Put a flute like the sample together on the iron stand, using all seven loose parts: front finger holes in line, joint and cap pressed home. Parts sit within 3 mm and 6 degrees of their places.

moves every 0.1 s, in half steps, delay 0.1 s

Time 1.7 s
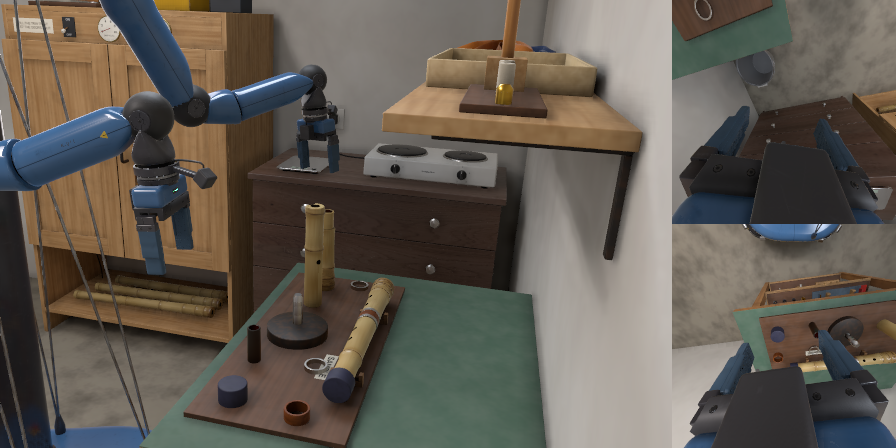C519 R437596482510600501518497598094e355560486 L492597647511599501424507564094e418551607

hold
B502504502
B506516509
B510530516
B514542522
B517549526
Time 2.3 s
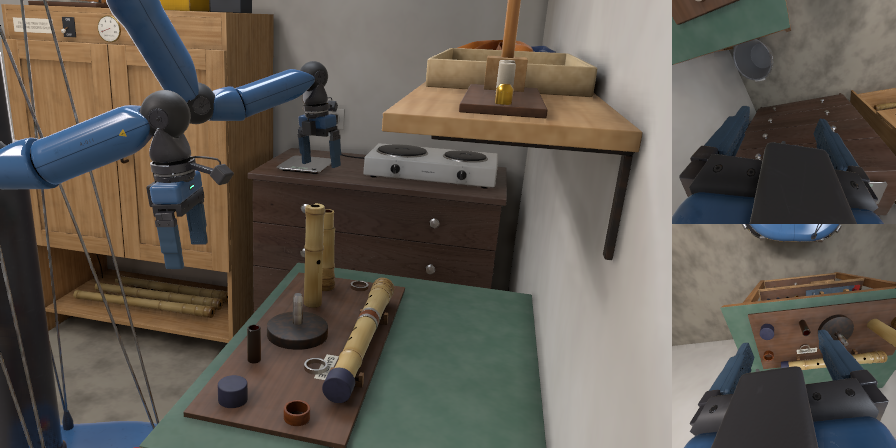C519 R445596491510599502515497599094e361560491 L494595657511599502422507562094e421551614

B518551528
B516546525
B512537520
B508524514
hold
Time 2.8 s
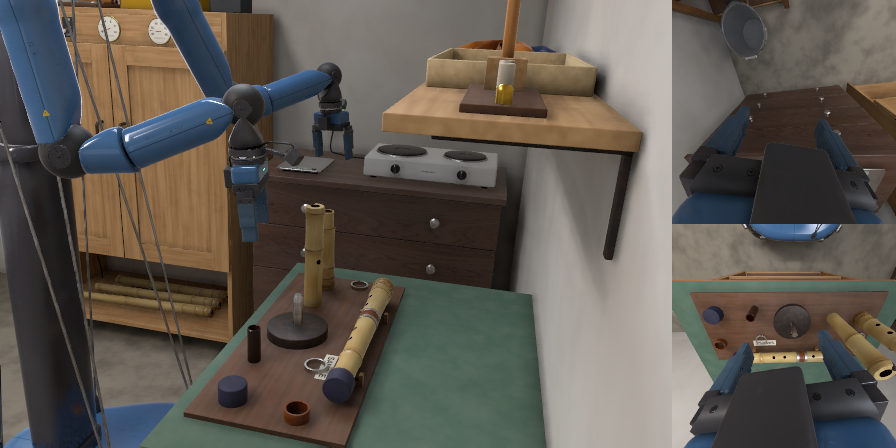C519 R468597523509600501506498600094e383560514 L501598694510599502416507554094e431551642

hold
hold
hold
hold
hold
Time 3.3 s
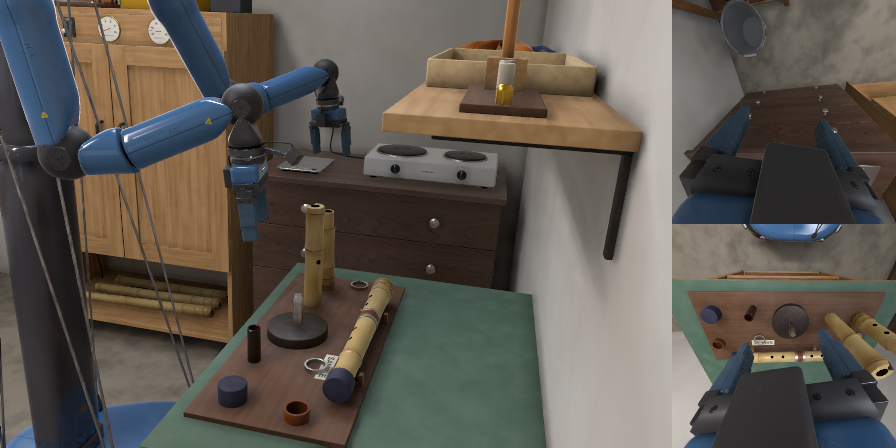C519 R467596522509600502505497600094e385560516 L500596693511599503416507554094e431551644

hold
hold
hold
hold
R500504492499512502500 L490498483498494501475
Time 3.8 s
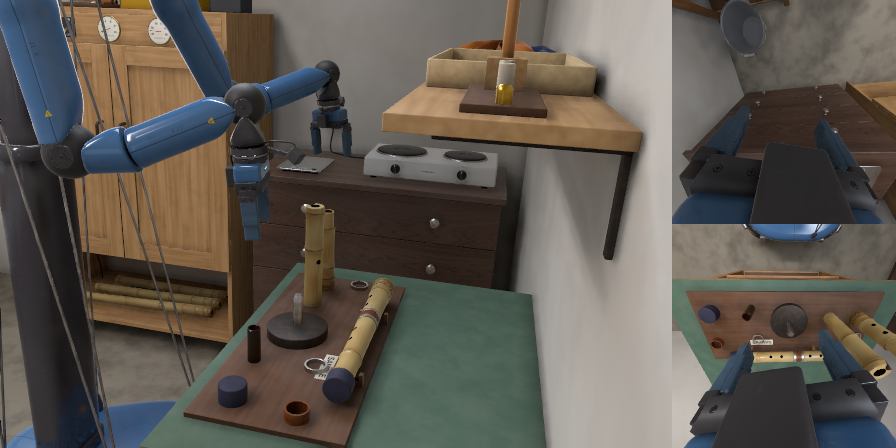C519 R467596523509600502505497600094e385560516 L500596694510599502416508554094e431551645

R504508487501528504500 L483502464497486503500
R506512479502542507500 L477508443494478505500
R506516473502554509500 L470510425492472506500
R507518467504562509500 L465510411490466505500
R508518465504566507500 L463514404488464505500
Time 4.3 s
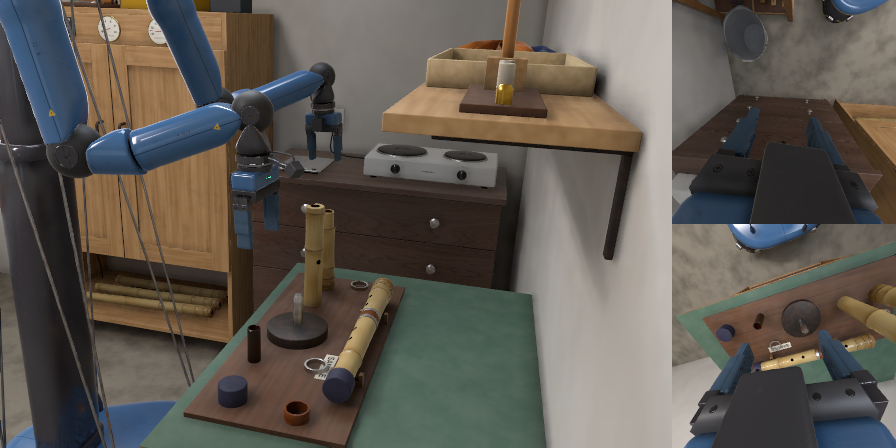C519 R469600518504600501541498591094e388560516 L494598679507600499407507536069e426555638

R508518465506568508500 L464516402488464505500
R507518467506568508500 L466518403488464505500
R509518467507568506500 L467518403486464504500
R509520467509568505500 L469518404487464502500
R511518468509570505500 L469516404487464501500
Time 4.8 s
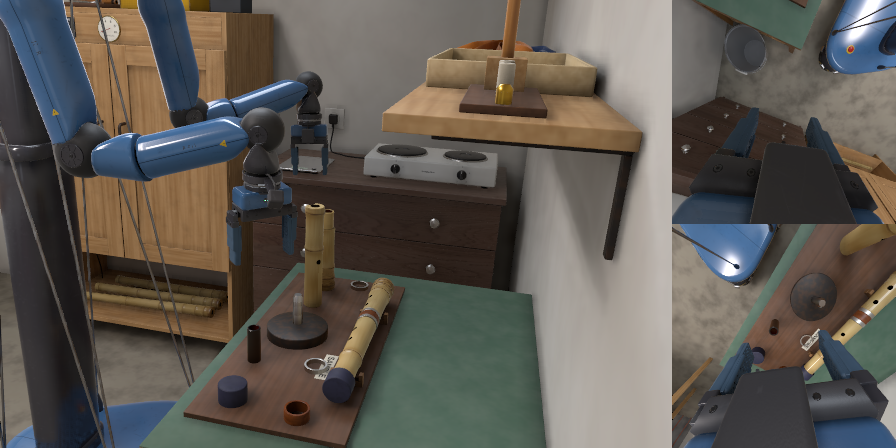C519 R471605508499600507588498547094e393559513 L485602652505599490400505501069e412560626

R512518466510570503500 L470516402485464500500
R512518466510568501500 L472514401485464500500
R511518468510568501500 L474514401486464498500
R513518468511568499500 L478514402486464498500
R514518467509568496500 L485514400487464496500
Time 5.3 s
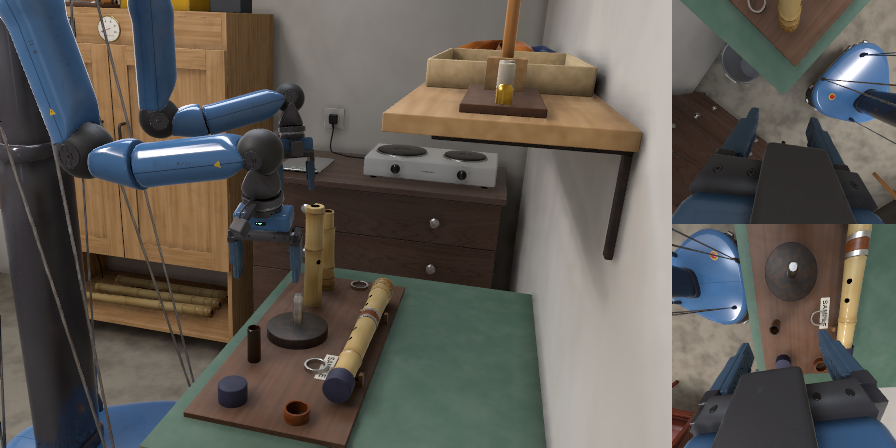C519 R475610499504599517598499482094e395558510 L477607625511598481406504466069e396561619

R514518465509568496500 L502514401487462496500
R514518465510568495500 L520514402487462496500
R514520465508568494500 L542512406487464494500
R515520463506568493500 L556510412488464492500
R517518463505568491500 L564508423488464492500
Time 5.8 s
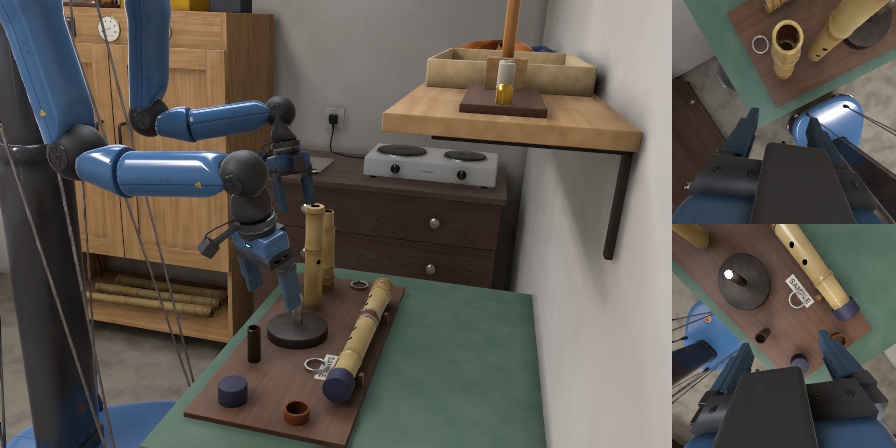C519 R479616489520596517566500425094e393558507 L483610598522595476424502435069e389561620

R515518463505568489500 L565506433490468493500
R514518460505568489500 L561504447492474491500
R514518460503568490500 L551504461494478492500
R514516460501566490500 L535502473495484494500
R510514463499562489500 L521500483499490498500
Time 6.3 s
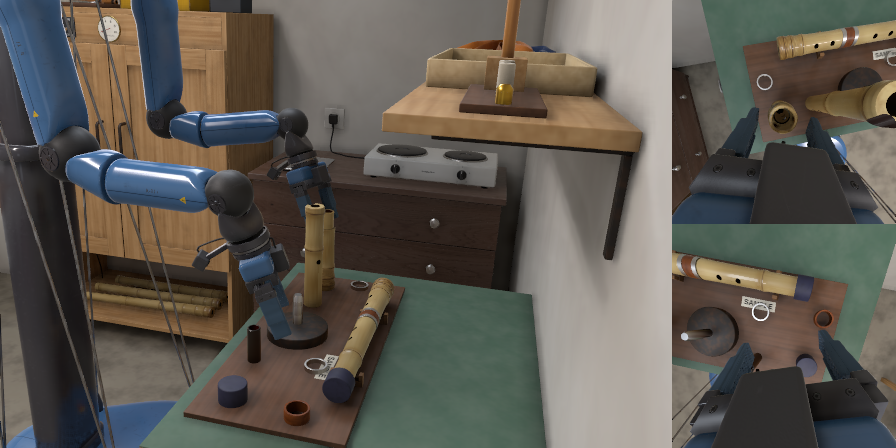C519 R484621478536593502506500400094e389559508 L498612583534591477444500417069e400561619

R509512469498552491500 L512498493
R507510475500542494500
R505506483499530496500 L502500501498500499500
R503504490499518498500
R499502496
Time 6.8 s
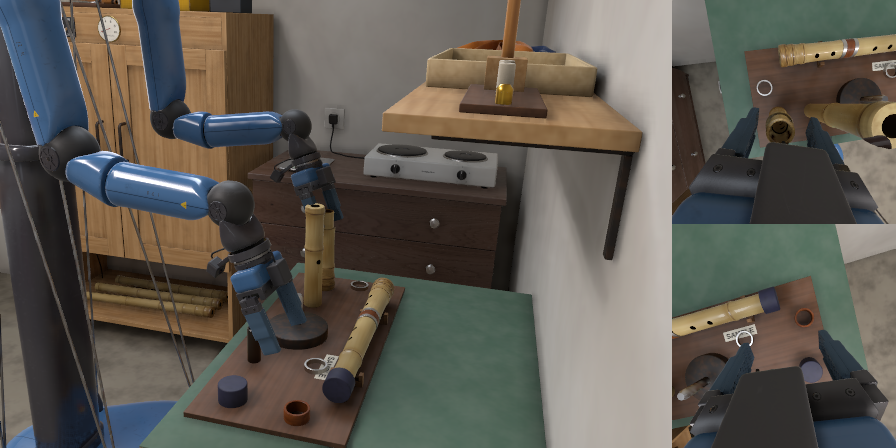C519 R486624471540591486466501406094e389559508 L500612581536591477447500415069e403561618

R499500498498502499500
hold
R500500500500500500500
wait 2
L501498502
L503498505
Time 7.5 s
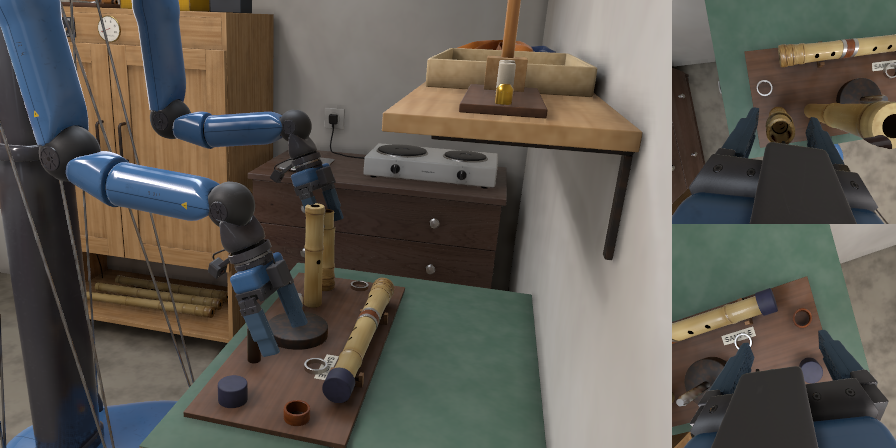C519 R486624471539591485464500407094e389559509 L500612582536591477447500415069e403561618

L503498505
hold
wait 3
L500500500500500500460
L500500500500500500460
L500500500500500500460
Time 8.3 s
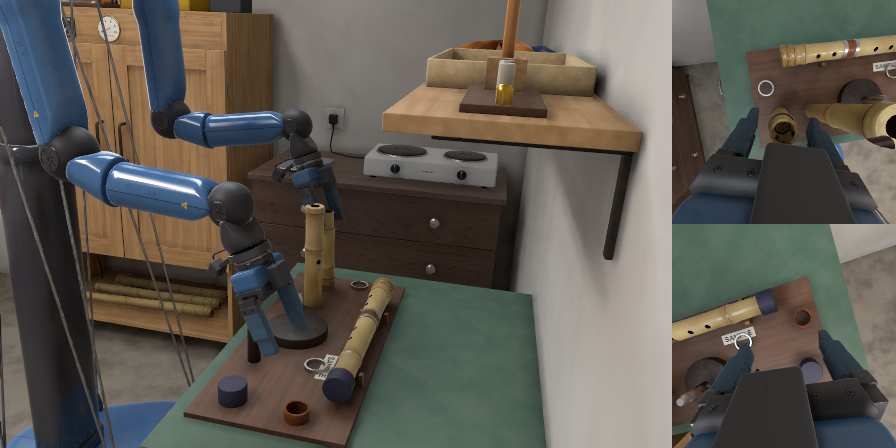C519 R486624471539591485464500407094e389559509 L501612582536591477447500415069e403561618

hold
L500498500500500500460
L500498500500500500460
L500500500500500500467
hold
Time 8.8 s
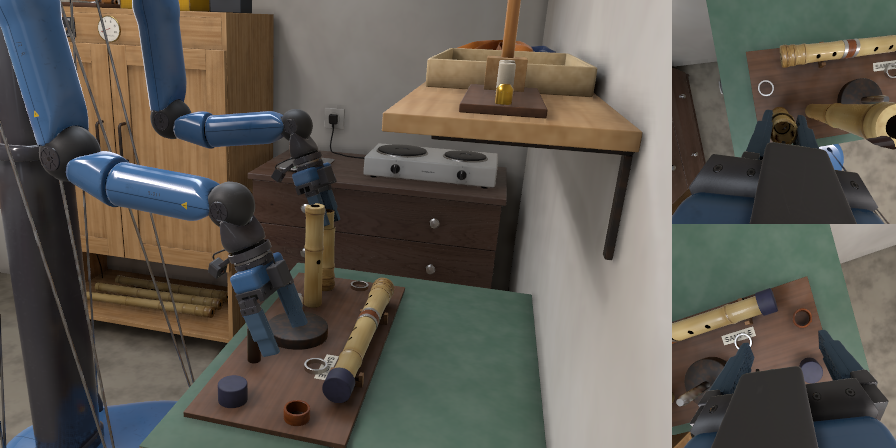C519 R486624471539591485464500407094e389559509 L501612582536591477447500415033e403561618

L498490499
L498472499
L500456500
L500446500
L502442494500502500500
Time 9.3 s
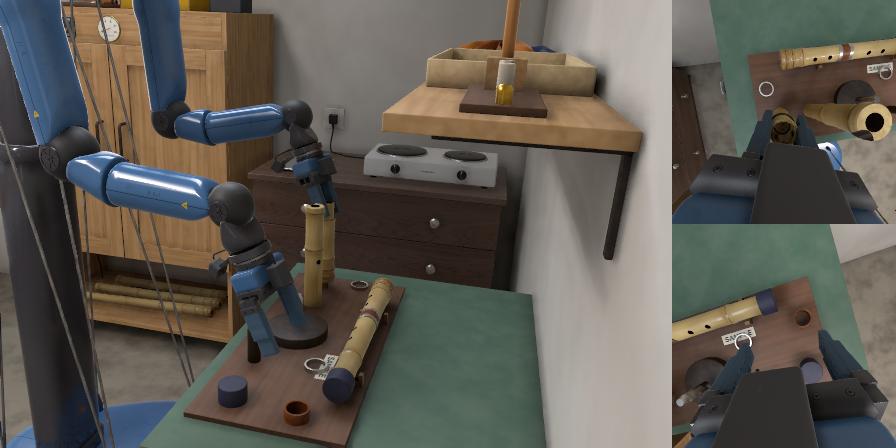C519 R486624471539591485464500407094e389559509 L501605582536591477447500415033e403561618

L506442487500504500500
L517448470500508500500
L532454447500512500500
L541458429500514500500
L542466418500516500500
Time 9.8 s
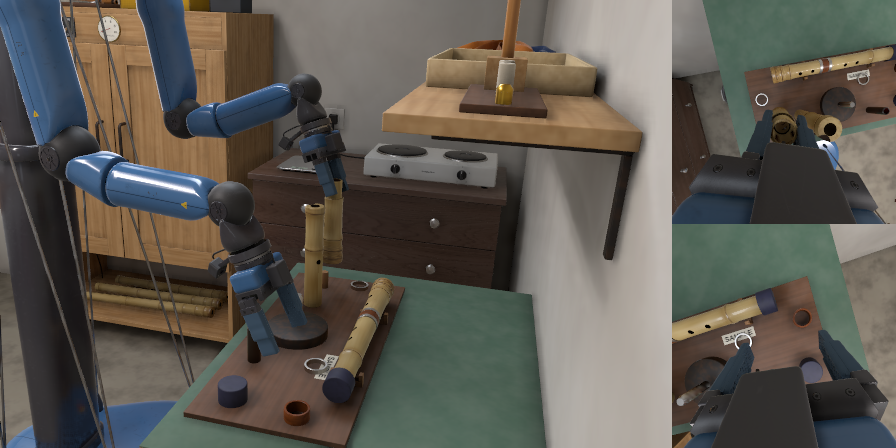C519 R486624471540591485464500407094e389559509 L506591573534591475441500420033e412560615

L527470412500516500500
L503470409498516499500
L480472409499516498500
L460476414501516498500
L446480420500516500500
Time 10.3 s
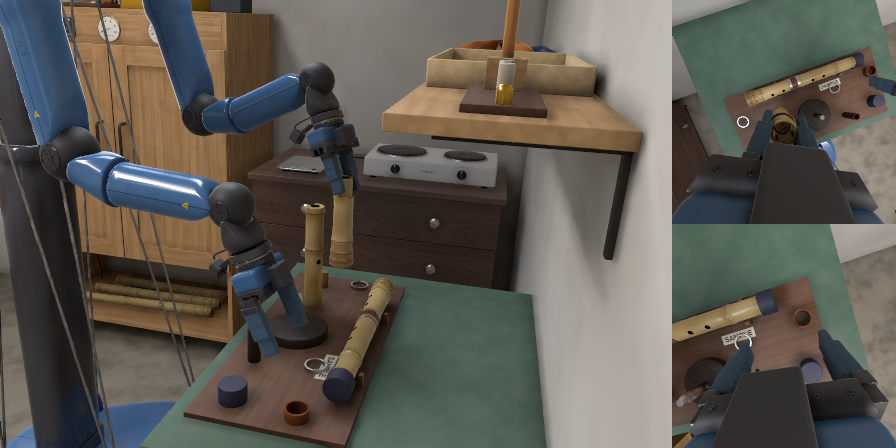C519 R486625471539591485464500407094e389559509 L508584549530591471429501430033e425556605

L439484422498516501500
L437492428498516501500
L438498432500516500500
L447510445500514500500
L462522460500510500500
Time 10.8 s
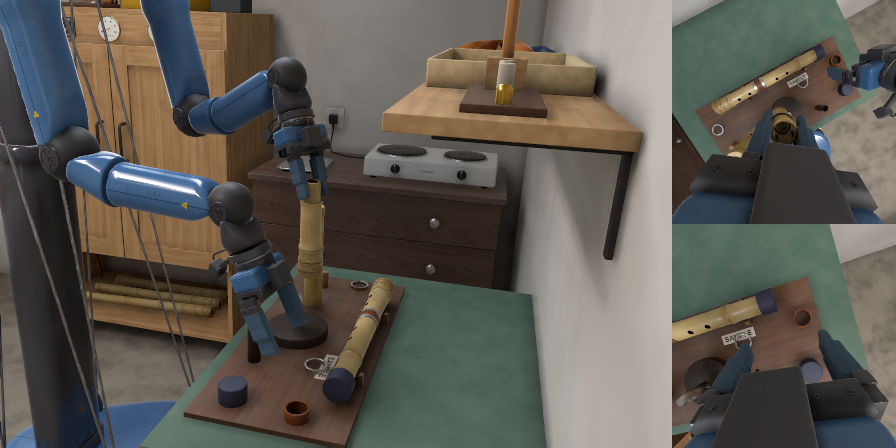C519 R486625471539591485464500407094e389559508 L492581528525591466419501441033e422556599

L478528477500508500500
L490524491
L498514499
L501506502
hold
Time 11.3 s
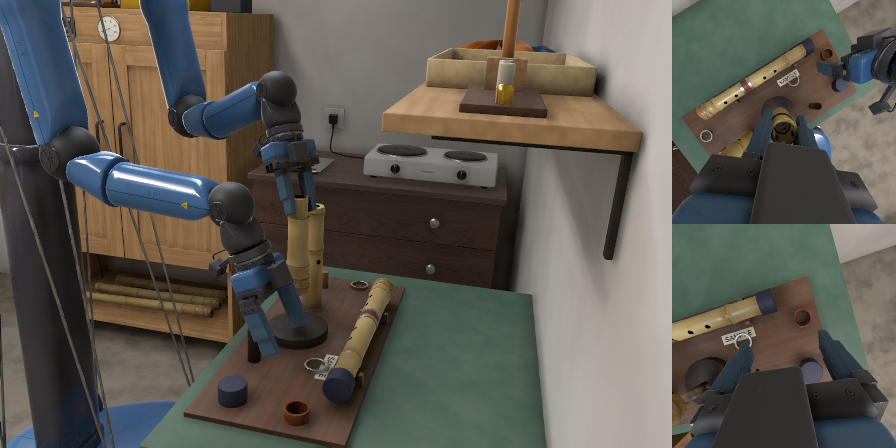C519 R486624471539591485464500407094e389559508 L488587524524591465417500445033e420556598

hold
hold
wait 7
L499500502498502499500
L499504504
L499510502
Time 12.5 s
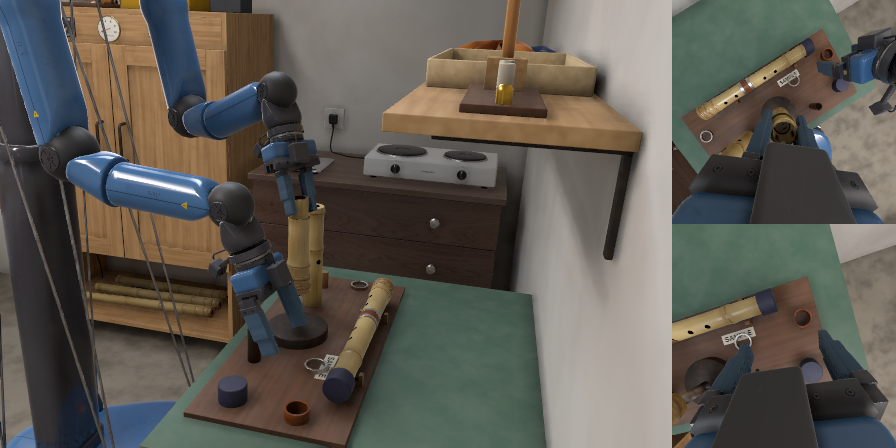C519 R486625471539591485464500407094e389559508 L488588524524590465416500445033e420556599

L499514502
L499514502
L498514499
L498520499
L500526500
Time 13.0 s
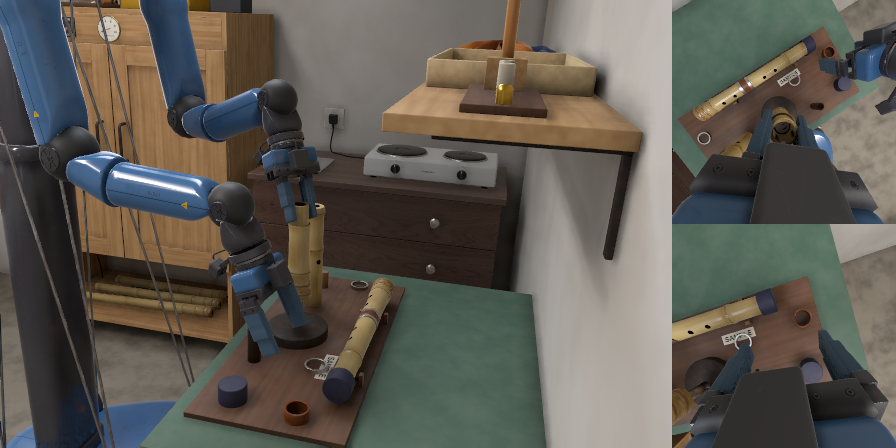C519 R486624471539591485464500407094e389559509 L488591524523590464416500445033e419557600

L500532500
L500536500
L499538502
L499536502
L498528499
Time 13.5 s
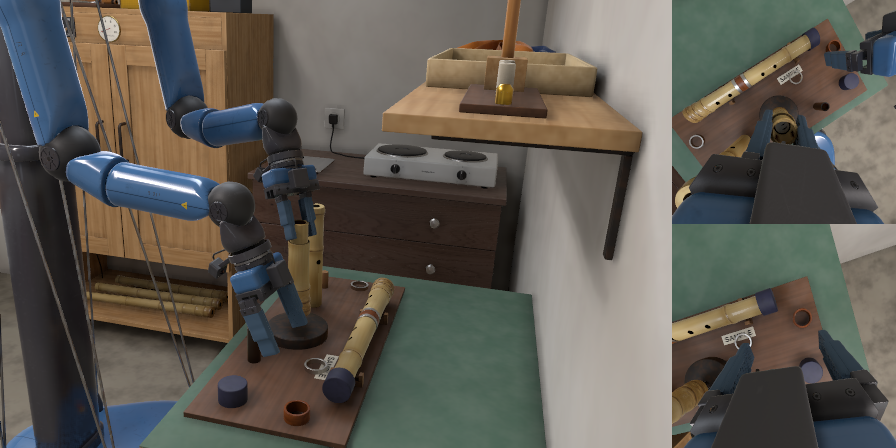C519 R486624471539591485464500407094e389559509 L488601524523590464416500445033e418557601

L498518499
L499508502
L499502502
hold
hold
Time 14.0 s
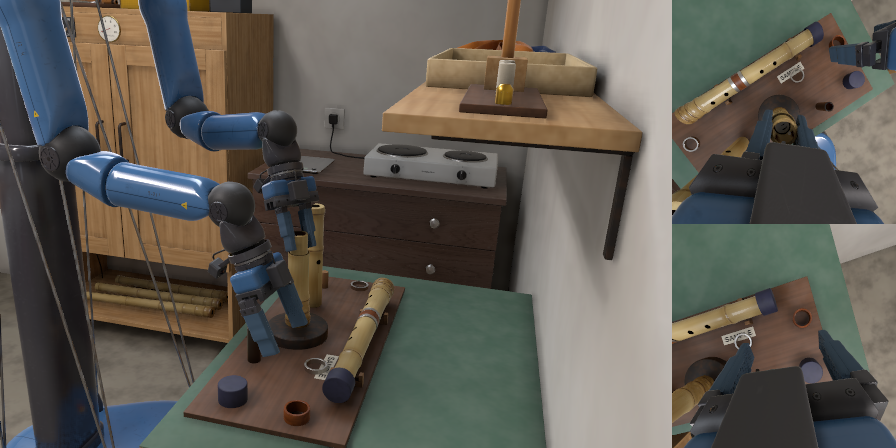C519 R486624471539591485464500407094e389559508 L488606524524590464416500445033e417557601

L500502500500500500534
hold
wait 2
L500500500
hold
hold
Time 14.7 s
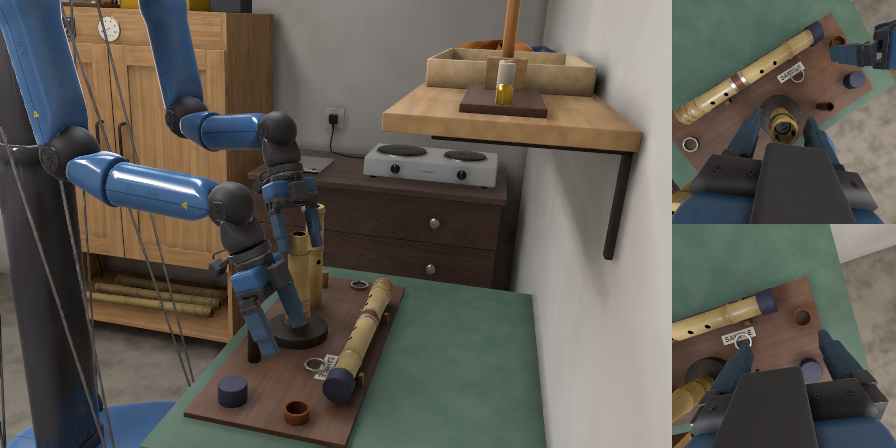C519 R486625471539591485464500407094e389559509 L488606524524590464416500445067e417557601

hold
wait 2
L494480507
L487460517500498500500
L486442533498494499500
L488430549498492499500
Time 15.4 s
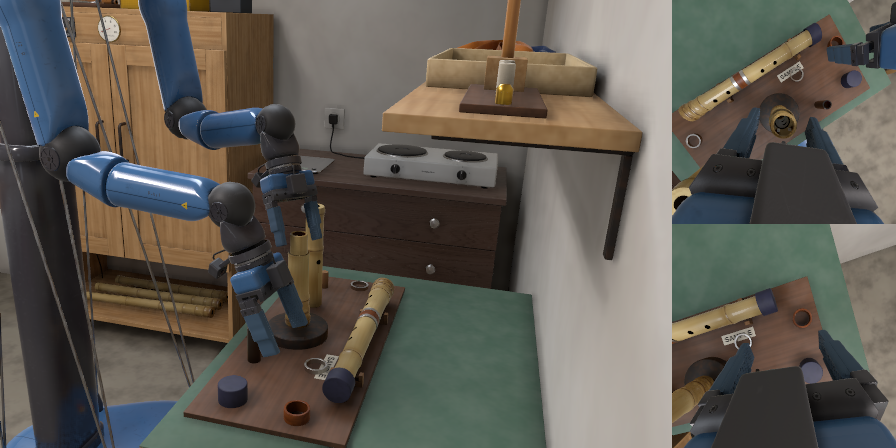C519 R486625471539591485464500407094e389559508 L487602526524590464417500445067e416558603

L499432568498490499500
L514440583499490498500
L530458592499490498500
L543476596498488499500
L551490596498486499500
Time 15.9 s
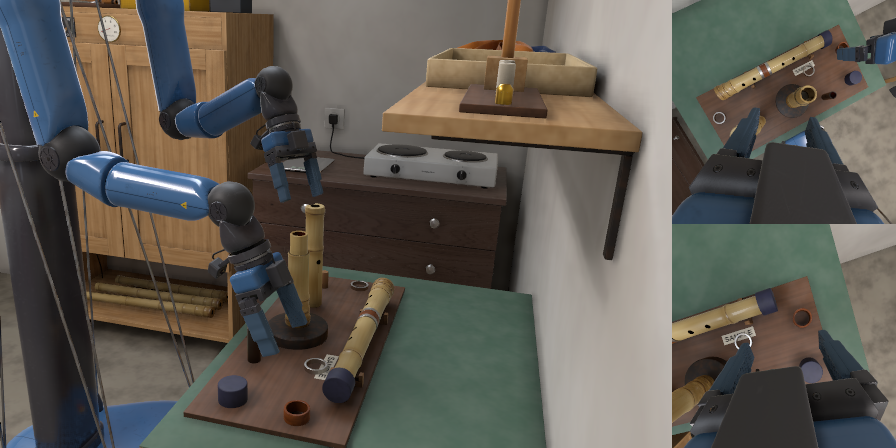C519 R486624471540591485464500407094e389559508 L488585545528589464422500438067e411560611

L554500595499486498500
L556510595501486498500
L555518593501486498500
L554532588499486498500
L552548581501484498500
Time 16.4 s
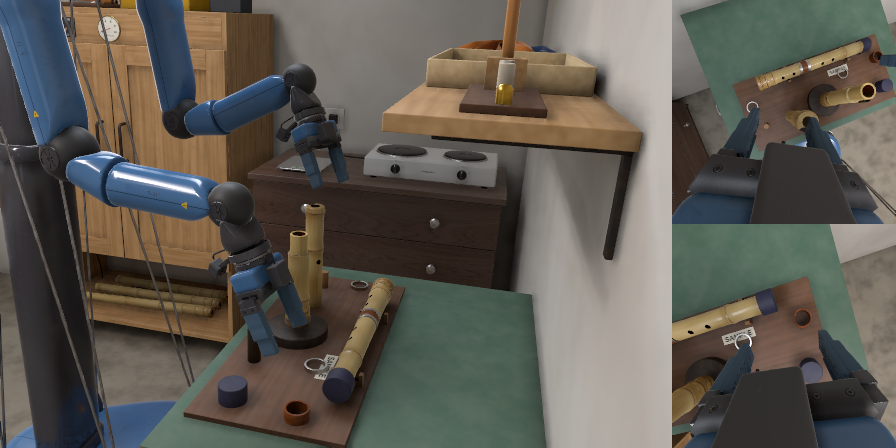C519 R486624471540591485464500407094e389559508 L502586572534588467430500428067e411560615

L539568565501482498500
L528586546501482498500
L518600524500482500500
L513606506500482500500
L516608496502482499500
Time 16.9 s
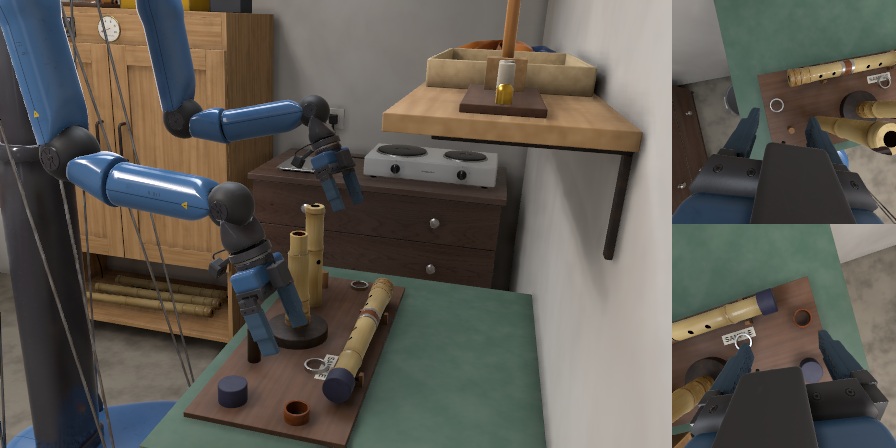C519 R486624471539591485464500407094e389559509 L512606587539588472442499418067e411560617

L521606493502482499500
L524600490500480500500
L527594487499480502500
L525580486501484502500
L520562489502488501500
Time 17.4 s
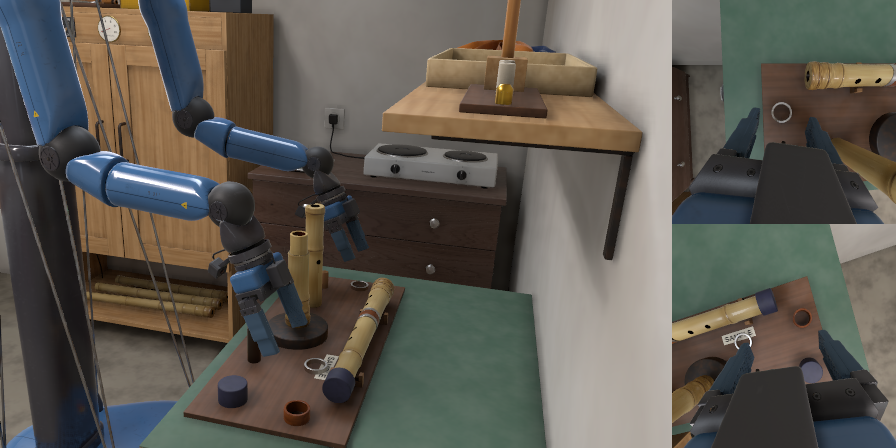C519 R486624471539591485464500407094e389559509 L518635586543588480458500409067e419559615

L515542492502490501500
L508526494
L505510497500498500500
L500502500
L500500500
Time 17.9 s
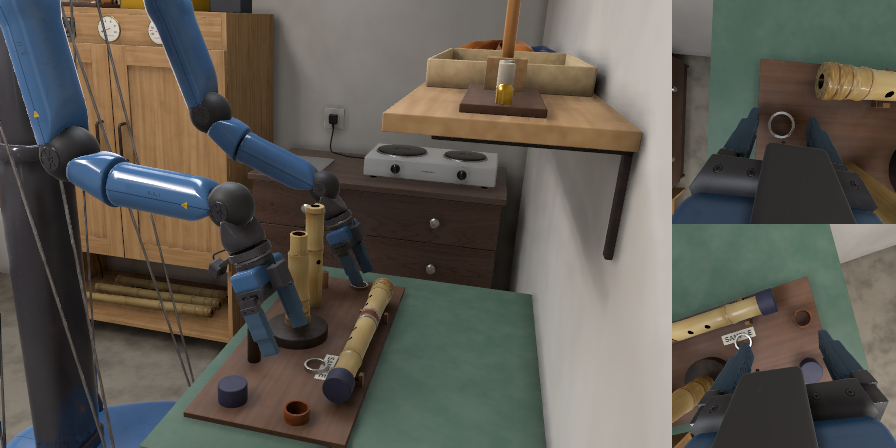C519 R486625471539591485464500407094e389559509 L522646584543589484465500406067e428556612

hold
hold
hold
L500510500
L500522500500498500500
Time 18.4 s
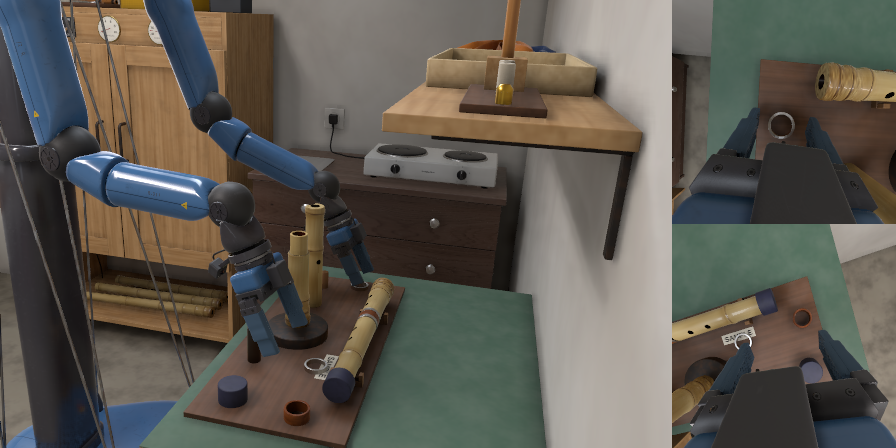C519 R486624471539591485464500407094e389559509 L522646584543589484465500406067e428556611

L498524501
L499516502
L500508500
hold
hold
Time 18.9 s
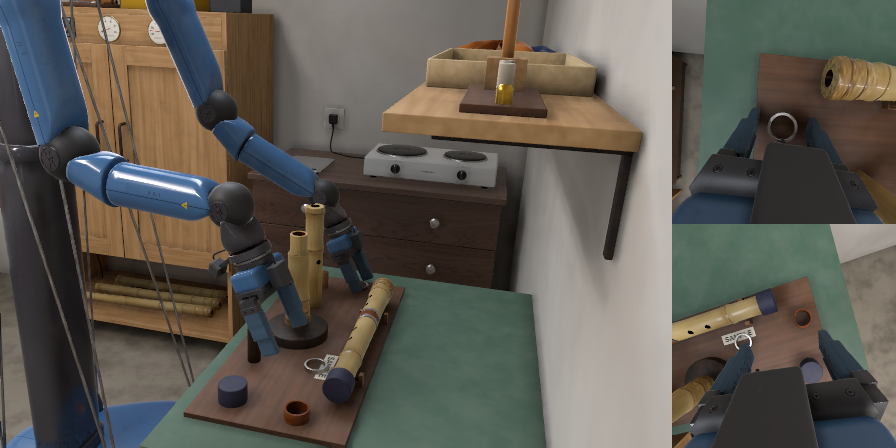C519 R486624471539591485464500407094e389559509 L522651584543589484466500406067e432554610

hold
L500500500
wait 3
L500500500500500500460
L500500500500500500460
L500498500500500500460
hold
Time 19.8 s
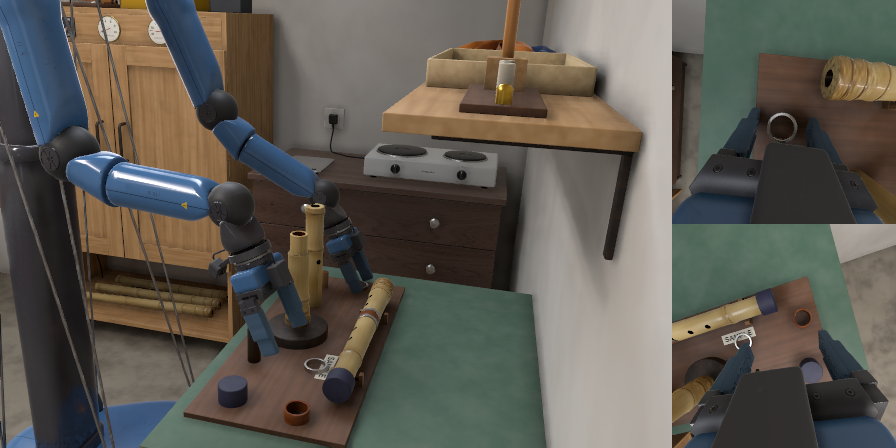C519 R486624471539591485464500407094e389559509 L522651584543589484466500406067e432554610

L498500501500500500460
L498500499500500500460
L500500500500500500490
L500500500500500500490
L500490500500502500490
L500474500
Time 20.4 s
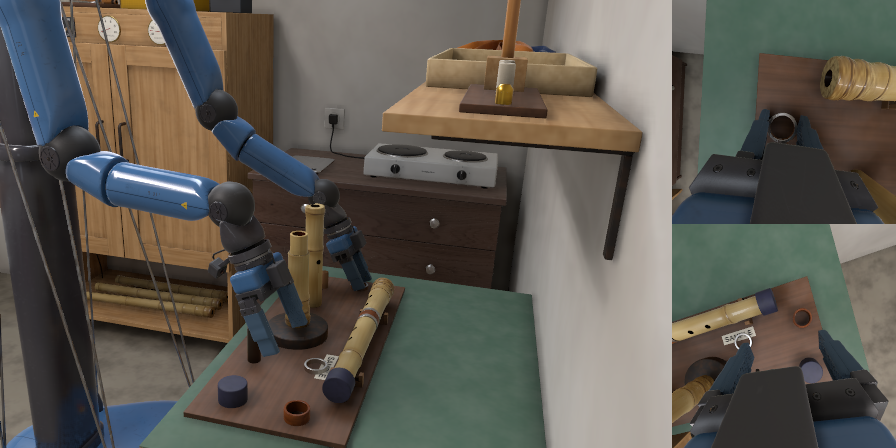C519 R486624471539591485464500407094e389559509 L522651584543589484466500406041e432554610

L499452498500504500500
L497430495500508500500
L496416491500510500500
L494408486500512500500
L492404477500512500500
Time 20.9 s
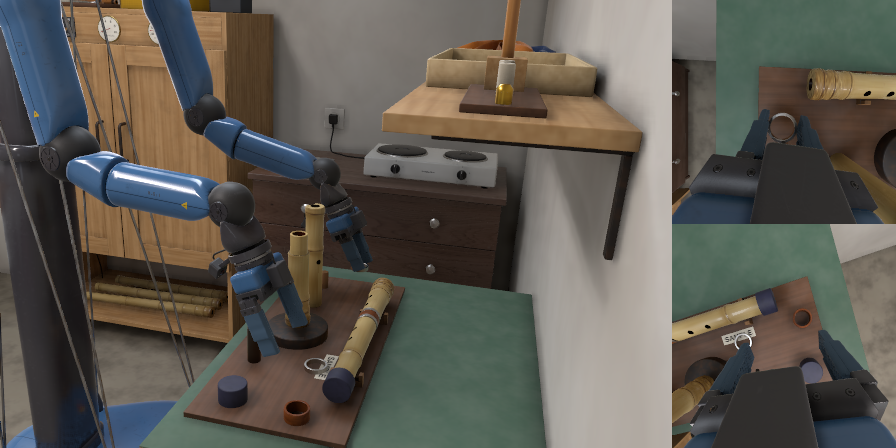C519 R486624471539591485464500407094e389559508 L521636583542589482461500408041e424557613

L490406468498512499500
L487412457500512500500
L486416448500512500500
L481424436500514500500
L477436427500514500500
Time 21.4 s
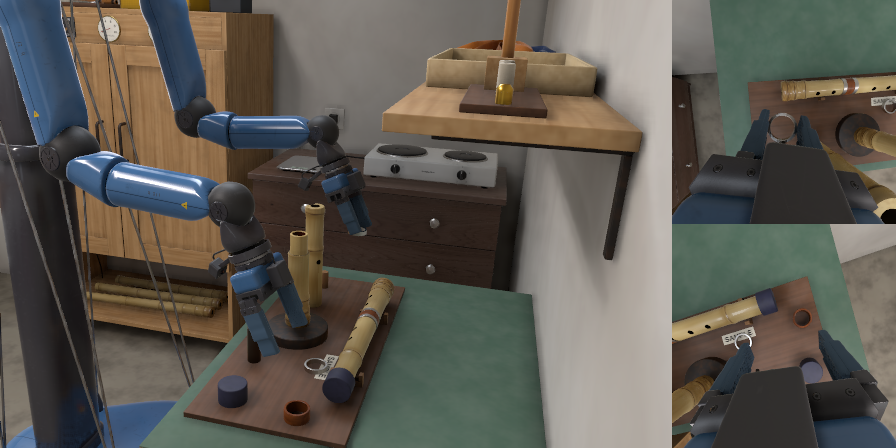C519 R486624471539591485464500407094e389559508 L518610573540589477450500413041e419559612

L473444419500512500500
L470450416499512502500
L464456417499514502500
L459460419498514499500
L450464421498514499500
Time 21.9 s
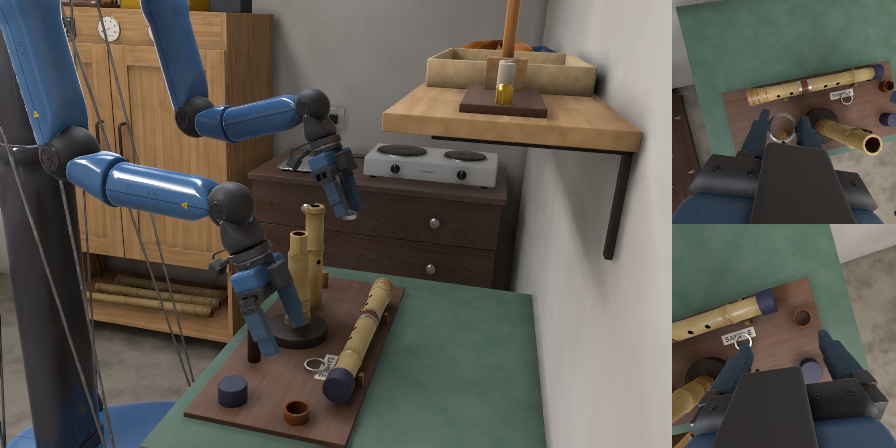C519 R486624471539591485464500407094e389559509 L510595551537589473440500420041e421558607

L441472423500512500500
L437482430500512500500
L435490436500512500500
L443504446499512502500
L455518460499510502500
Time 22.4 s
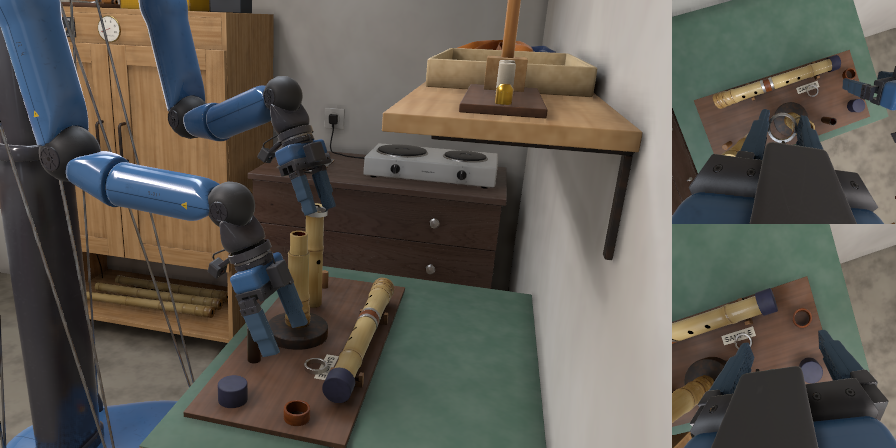C519 R486624471539591485464500407094e389559509 L495589530534589469431501428041e418557601

L471524477
L488522490498502499500
L499514498
L500506500500502500500
hold
